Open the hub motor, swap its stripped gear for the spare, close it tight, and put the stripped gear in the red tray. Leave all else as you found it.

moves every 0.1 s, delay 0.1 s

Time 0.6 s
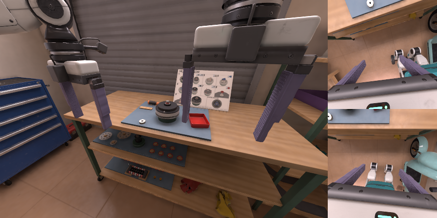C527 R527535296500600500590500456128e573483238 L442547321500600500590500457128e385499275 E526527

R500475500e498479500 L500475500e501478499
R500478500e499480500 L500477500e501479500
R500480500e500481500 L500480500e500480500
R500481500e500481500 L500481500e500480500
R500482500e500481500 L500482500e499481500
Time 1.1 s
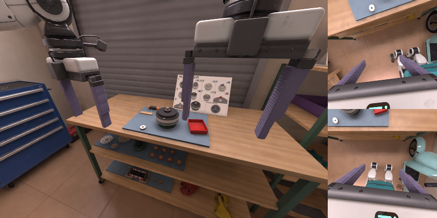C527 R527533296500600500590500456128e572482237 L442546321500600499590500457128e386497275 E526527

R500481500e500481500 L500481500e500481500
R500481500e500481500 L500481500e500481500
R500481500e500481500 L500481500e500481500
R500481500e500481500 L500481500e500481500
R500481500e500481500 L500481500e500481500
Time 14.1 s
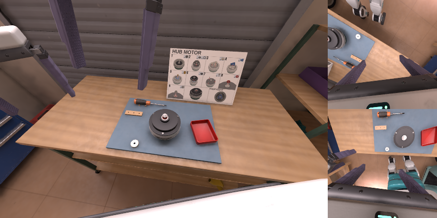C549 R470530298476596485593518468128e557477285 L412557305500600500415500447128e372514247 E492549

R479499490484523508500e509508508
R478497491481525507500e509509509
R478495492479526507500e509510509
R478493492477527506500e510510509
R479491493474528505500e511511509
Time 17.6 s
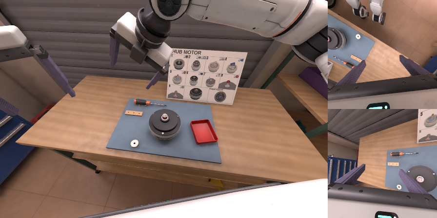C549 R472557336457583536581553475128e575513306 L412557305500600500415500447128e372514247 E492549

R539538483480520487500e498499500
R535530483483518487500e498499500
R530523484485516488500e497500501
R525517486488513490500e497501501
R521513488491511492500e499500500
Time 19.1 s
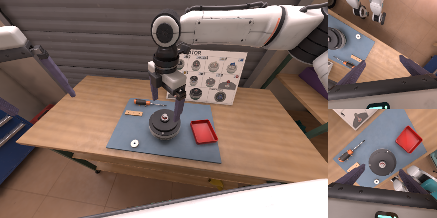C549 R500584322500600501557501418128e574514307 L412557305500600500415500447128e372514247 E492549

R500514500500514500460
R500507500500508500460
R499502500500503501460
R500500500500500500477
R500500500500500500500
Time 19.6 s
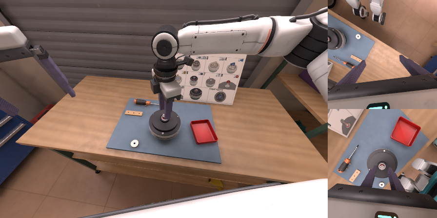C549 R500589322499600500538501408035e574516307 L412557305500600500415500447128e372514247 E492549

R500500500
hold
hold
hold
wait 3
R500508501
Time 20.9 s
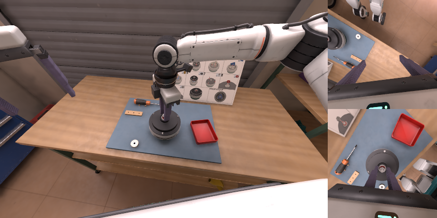C549 R500595322500600500538500408031e574518308 L412557305500600500415500447128e372514247 E492549

hold
R500500500500500500469
hold
hold
hold
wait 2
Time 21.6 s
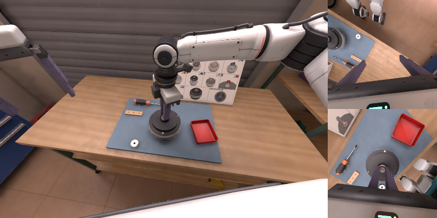C549 R500595322499600500538501408018e574518308 L412557305500600500415500447128e372514247 E492549

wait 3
R500499500500476500500
R500499500500452499500
R500499500500444499500e500504501
R500499500500444500500
R500499500500444500500
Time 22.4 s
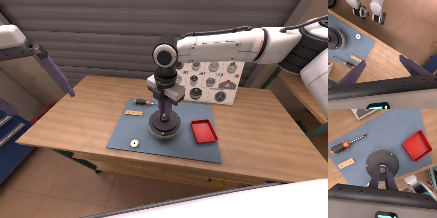C549 R500595322500600500583500444018e574520308 L412557305500600500415500447128e372514247 E492549

R500499500501444500500e499504501
R500499500501444500500
R500499500501444500500
R500499500500444500500e500502500
R500499500501444499500
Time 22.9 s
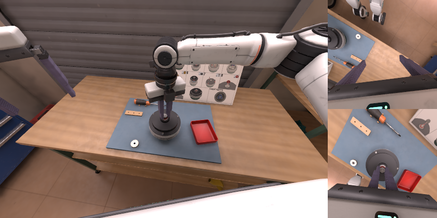C549 R500595322499600500589500546018e574523308 L412557305500600500415500447128e372514247 E492549

R500499500501444500500
R500499500500444500500e501502500
R500499500500444500500
R500499500501444500500
R500499500501444500500
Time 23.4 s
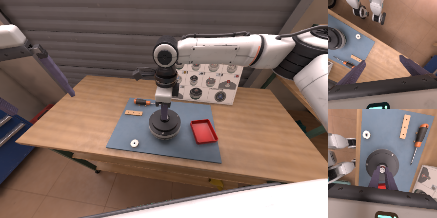C549 R500595322500600500502500600018e574524309 L412557305500600500415500447128e372514247 E492549

R500499500501444500500e501500500
R500499500501444500500
R500499500501444500500
R500499500501444500500
R500499500501444500500e500500500
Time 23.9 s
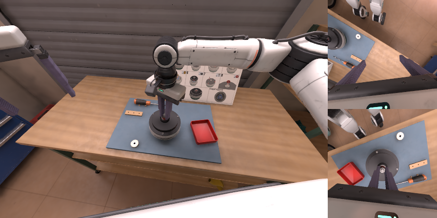C549 R500595322500600500413500549018e574527309 L412557305500600500415500447128e372514247 E492549

R500499500501444500500
R500499500501444500500
R500499500501444500500
R500499500501448500510e500500500
R500499500500468500500
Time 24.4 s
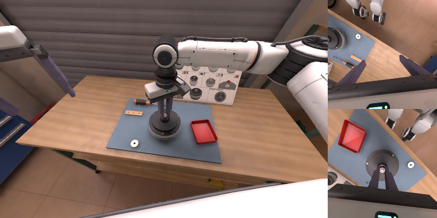C549 R500595322500600500416500446018e574529309 L412557305500600500415500447128e372514247 E492549

R500500500500489500500
hold
hold
hold
hold
hold
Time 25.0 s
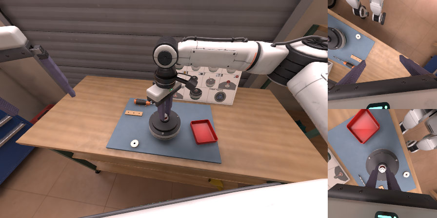C549 R500595322500600500434500425028e574529309 L412557305500600500415500447128e372514247 E492549

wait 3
R500500500500524500500
R500500500500548500500e498496500
R500500500500556500500
R500499500500557500500
R500499500500557500500e499498500
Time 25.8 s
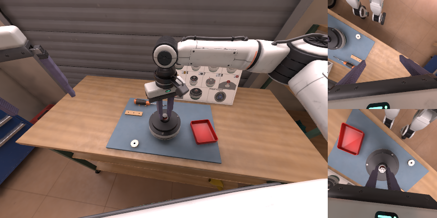C549 R500595322500600501404500473028e574527309 L412557305500600500415500447128e372514247 E492549

R500500500500557500500
R500500500500556500500e499496500
R500500500500556500500
R500500500500557500500e501494499
R500501499499557500500
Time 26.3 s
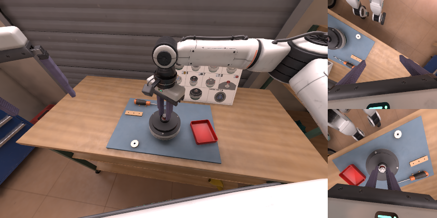C549 R500595322500600501431500573028e574527309 L412557305500600500415500447128e371515247 E492549

R500500500500557500500
R500500500500557500500
R500500500500556501500e502495499
R500500500500556501500
R500499500499557500500
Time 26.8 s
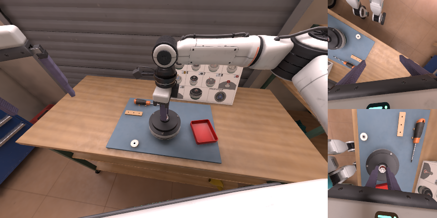C549 R500595322500600500533500594028e574524309 L412557305500600500415500447128e372514247 E492549

R500500500499557500500e500493499
R500500500500557500500
R500500500500557500500
R500500500500556500500
R500500500500556500500e500494499
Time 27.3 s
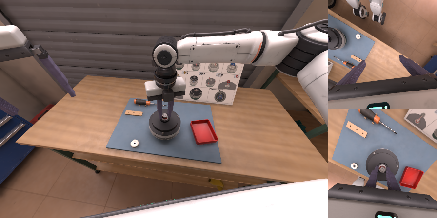C549 R500595322500600500599500514028e574522308 L412557305500600500415500447128e372514247 E492549

R500500500500557501500
R500500500500557501500
R500500500500557500500e499494499
R500500500500552500472
R500499500500532501500
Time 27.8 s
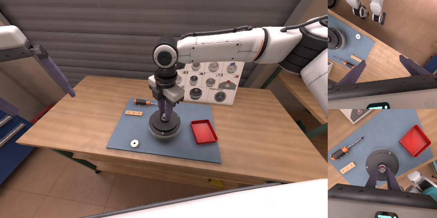C549 R500595322500600501558501419028e573519308 L412557305500600500415500447128e371514247 E492549

R500500500499511500500
R500500500
R500500500500500500500
hold
hold
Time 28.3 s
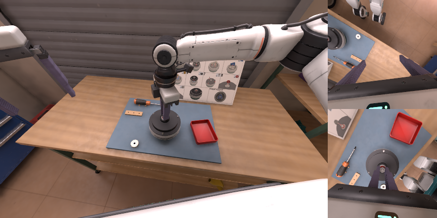C549 R500595322500600500532500405018e573518308 L412557305500600500415500447128e372514247 E492549

hold
R500500500500476500500e500500500
R500500500500451500500
R500500500500444500500
R500500500500444500500e502503500
R500500500500443500500
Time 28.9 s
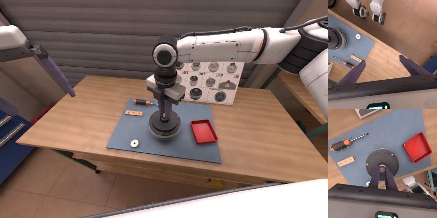C549 R500595322500600500585500448018e574520308 L412557305500600500415500447128e372514247 E492549

R500500500500443500500
R500500500500443500500
R500500500500443500500e502502500
R500500500500444500500
R500500500500444500500
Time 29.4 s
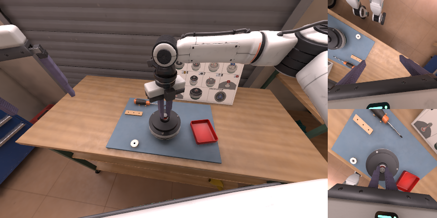C549 R500594322500600500586500552018e574522308 L412557305500600500415500447128e372514247 E492549

R500500500500443500500
R500500500500443500500e502502500
R500500500500443500500
R500500500500443500500
R500500500500443500500e502503500
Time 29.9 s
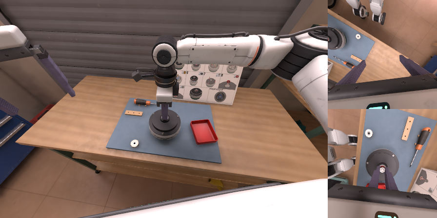C549 R500595322500600500494500600018e574524309 L412557305500600500415500447128e372514247 E492549

R500500500500443500500
R500500500500444500500
R500500500500444500500e501502500
R500500500500443500500
R500500500500443500500
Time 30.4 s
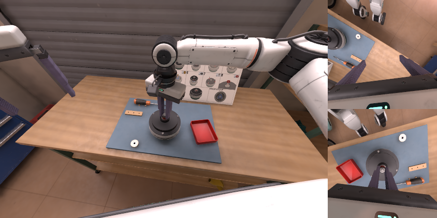C549 R500594322500600500409500541018e574526309 L412557305500600500415500447128e372514247 E492549

R500500500500443500500e501502500
R500500500500443500500
R500500500500443500500
R500500500500447500510e501501500
R500500500500468500500
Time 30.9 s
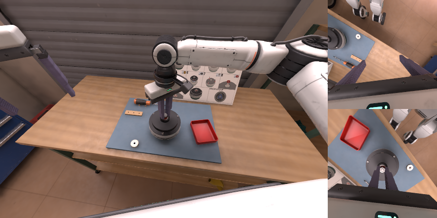C549 R500594322500600500421500438018e574528309 L412557305500600500415500447128e372514247 E492549

R500500500500489500500
hold
hold
hold
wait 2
R500500500500525500500
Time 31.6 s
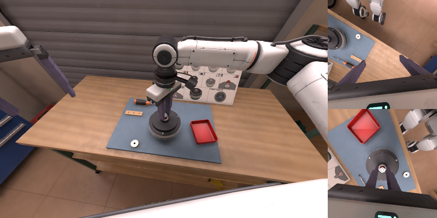C549 R500595322500600500435500424028e574528309 L412557305500600500415500447128e372514247 E492549

R500500500500549500500
R500500500500556500500e499497500
R500500500500556500500
R500500500500557500500e502494499
R500500500500557500500
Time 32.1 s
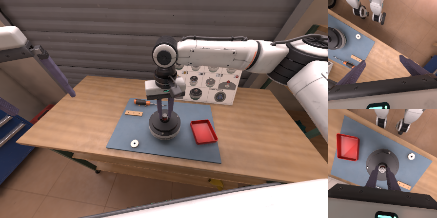C549 R500595322500600500400500494028e574528309 L412557305500600500415500447128e372514247 E492549

R500500500500557500500
R500500500500557500500
R500500500500556500500e499496500
R500500500500556500500
R500500500500557500500
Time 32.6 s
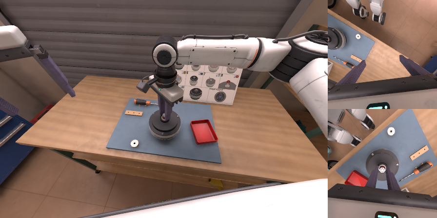C549 R500595322500600500449500586028e574526309 L412557305500600500415500447128e372514247 E492549

R500500499500557500500e501495499
R500500500500557501500
R500500500500556500500
R500500500499556500500e500494499
R500500500499557500500
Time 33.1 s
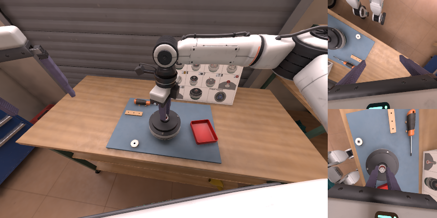C549 R500595322500600500553500585028e574524309 L412557305500600500415500447128e372514247 E492549

R500500500500557500500
R500500500500557500500
R500500500500557500500e500494499
R500500500500556500500
R500499500500556501500
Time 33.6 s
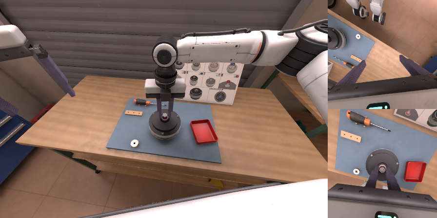C549 R500594322500600500600500492028e574521308 L412557305500600500415500447128e372514247 E492549

R500500500500557501500e500494499
R500500500500557500500
R500500500500553500472
R500500500500532500500
R500500500500511500500
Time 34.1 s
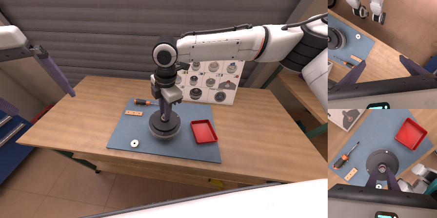C549 R500595322500600500541500409028e573518308 L412557305500600500415500447128e372514247 E492549

hold
hold
hold
R500500500500475500500e500500500
R500500500500451500500
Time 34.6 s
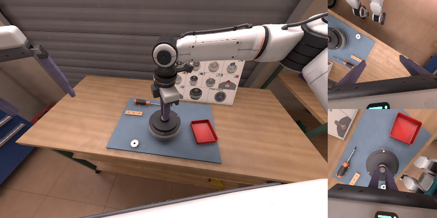C549 R500595322500600500537500407018e573518308 L412557305500600500415500447128e372514247 E492549

R500500500500444500500
R500500500500444500500e500505501
R500500500500443500500
R500500500500443500500
R500500500500443500500e501502500
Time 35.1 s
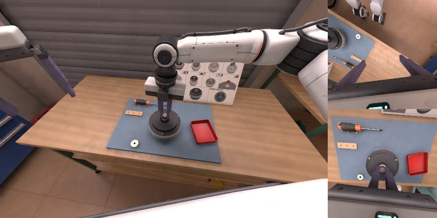C549 R500595322500600500599500489018e574521308 L412557305500600500415500447128e372514247 E492549

R500500500500443500500
R500500500500444500500
R500500500500444500500
R500500500500443500500e499504501
R500500500501443500500
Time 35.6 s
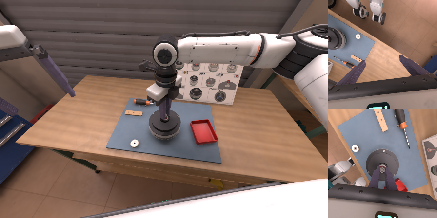C549 R500594322500600500556500583018e574524309 L412557305500600500415500447128e372514247 E492549

R500500500501443500500
R500500500500443500500e500502500
R500500500500443500500
R500500500501444500500
R500500500501444500500e501501500
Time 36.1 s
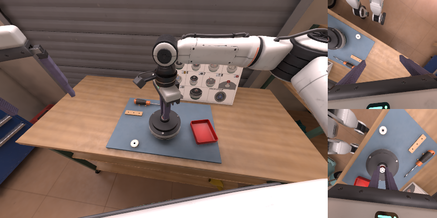C549 R500594322500600500443500582018e574526309 L412557305500600500415500447128e372514247 E492549

R500500500501443500500
R500500500501443500500
R500500500500443500500
R500500500500443500500e501502500
R500500500500443500500
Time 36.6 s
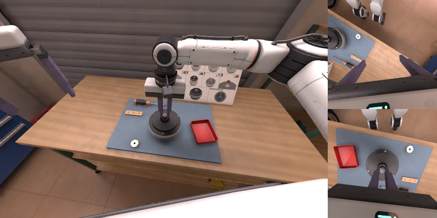C549 R500594322500600500400500498018e574528309 L412557305500600500415500447128e372514247 E492549

R500500500500443500500
R500500500500448500510e500501500
R500500500500468500500
R500500500500489500500
hold
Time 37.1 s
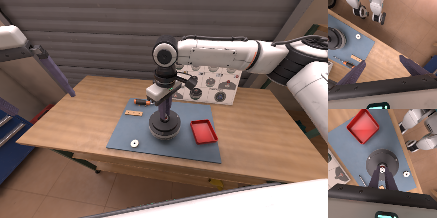C549 R500594322500600500434500425027e574528309 L412557305500600500415500447128e372514247 E492549

hold
hold
R500500500500524500500
R500500500500548500500e499498500
R500500500500556500500
R500500500500557500500e499496500
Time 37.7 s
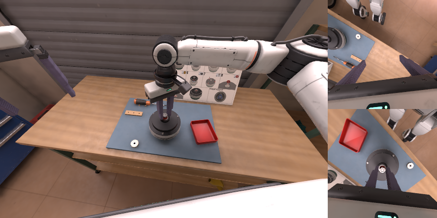C549 R500594322500600500407500462028e574528309 L412557305500600500415500447128e372514247 E492549

R500500500500557500500
R500500500500557500500
R500500500500557500500e501495499
R500500500500556500500
R500500499500556500500
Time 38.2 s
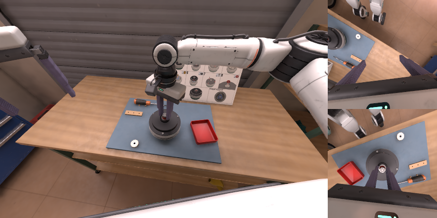C549 R500594322500600500432500573028e574526309 L412557305500600500415500447128e372514247 E492549

R500500500500557500500e499497500
R500500500500557500500
R500500500500557500500e501494499
R500500500500557500500
R500499500499556500500
